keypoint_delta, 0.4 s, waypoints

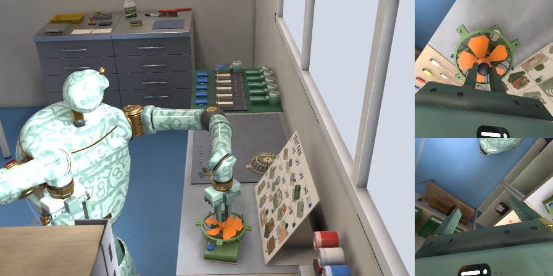R -406 835 965, 0 100 0, 63 0 78, 110. L 18 977 1167, 0 100 0, 83 -1 56, 26. Base. Camera 1113, -2 50 86, 100 3 0

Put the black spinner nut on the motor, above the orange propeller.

R500500500500500500499500500 L500504500479500486521500514 B500501500
